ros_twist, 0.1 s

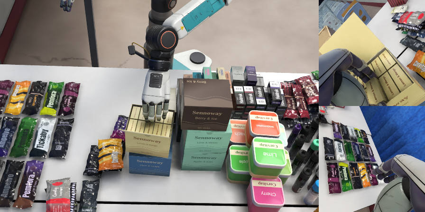R 505 90 325, 0 0 -100, 100 0 0, 93, tips 15 -10 122, 21 103 119, 4 105 123, -13 105 119, -28 101 98. L 610 543 224, -3 4 -100, -81 -58 0, 44, tips 15 -17 122, 21 -76 123, 5 -76 123, -12 -68 120, -27 -70 107. Camera 1137 1046 1103, -48 -43 -76, -70 71 4

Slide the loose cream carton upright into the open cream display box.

right_twist: {linear: {x: 0.000, y: 0.000, z: 0.000}, angular: {x: 0.00, y: 0.00, z: 0.00}}
right_gripper: {position: 0.093}
right_thumb: {thumb_x: 0.000, thumb_y: 0.000, thumb_z: 0.000}
right_index: {index_x: 0.000, index_y: 0.000, index_z: 0.000}
right_middle: {middle_x: 0.000, middle_y: 0.000, middle_z: 0.000}
right_ring: {ring_x: 0.000, ring_y: 0.000, ring_z: 0.000}
right_little: {little_x: 0.000, little_y: 0.000, little_z: 0.000}
left_twist: {linear: {x: 0.000, y: 0.000, z: 0.000}, angular: {x: 0.00, y: 0.00, z: 0.00}}
left_gripper: {position: 0.045}
left_thumb: {thumb_x: 0.000, thumb_y: 0.000, thumb_z: 0.000}
left_index: {index_x: 0.000, index_y: 0.000, index_z: 0.000}
left_middle: {middle_x: 0.000, middle_y: 0.000, middle_z: 0.000}
left_ring: {ring_x: 0.000, ring_y: -0.011, ring_z: 0.000}
left_little: {little_x: -0.001, little_y: -0.011, little_z: 0.000}
